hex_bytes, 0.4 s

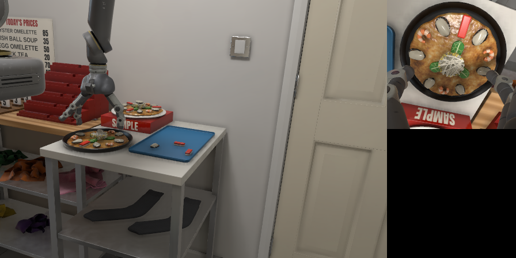R -324 297 1063, -1 100 0, -100 -1 8, 129, tips 0 -79 176, 30 122 160, 0 74 178, -30 124 157. Base. Camera 379, 2 27 96, 100 -6 0

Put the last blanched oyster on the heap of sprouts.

A5565B7487A57FA99056D800859808800800800800749806800800800800800800
